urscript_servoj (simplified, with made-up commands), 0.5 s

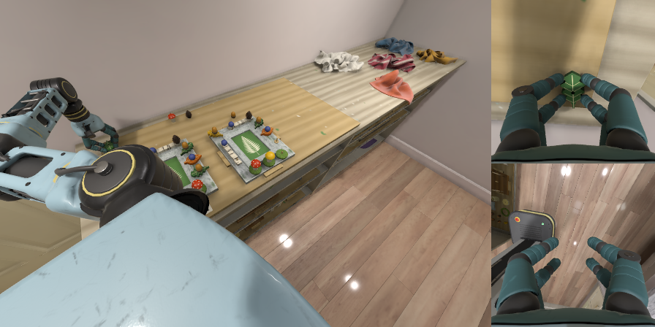R joints 101 105 -89 132 -85 100 -74, 307 -398 970, 0 0 -100, 19 -98 0, 40, tips 18 -28 131, 19 28 131, -19 28 131, -19 -28 131. L joints 99 131 -97 66 85 -87 -70, 21 748 873, 1 0 -100, -100 9 -1, 23, tips 19 19 131, 19 -21 131, -19 -19 131, -19 19 131. Torso joints 652. Base. Head 46 53. Camera 101 54 1344, 42 43 -80, 72 -69 0
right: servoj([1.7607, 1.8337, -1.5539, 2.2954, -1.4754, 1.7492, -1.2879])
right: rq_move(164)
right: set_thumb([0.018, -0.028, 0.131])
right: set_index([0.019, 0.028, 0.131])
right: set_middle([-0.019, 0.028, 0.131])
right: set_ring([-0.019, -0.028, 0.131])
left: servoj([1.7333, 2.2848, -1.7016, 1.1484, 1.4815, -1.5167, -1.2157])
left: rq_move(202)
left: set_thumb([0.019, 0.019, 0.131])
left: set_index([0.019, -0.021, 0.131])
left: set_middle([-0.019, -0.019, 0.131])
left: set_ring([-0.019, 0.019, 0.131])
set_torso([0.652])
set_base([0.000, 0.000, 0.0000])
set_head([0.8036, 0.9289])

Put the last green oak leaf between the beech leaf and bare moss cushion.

right: servoj([1.7606, 1.8342, -1.5540, 2.2951, -1.4754, 1.7490, -1.2887])
left: servoj([1.7059, 2.2937, -1.6541, 1.1831, 1.4861, -1.5495, -1.2030])
left: rq_move(240)
left: set_thumb([0.019, 0.011, 0.128])
left: set_index([0.019, -0.008, 0.127])
left: set_middle([-0.019, -0.006, 0.127])
left: set_ring([-0.019, 0.007, 0.127])
set_base([0.000, 0.000, 0.0001])
set_head([0.8021, 0.9289])
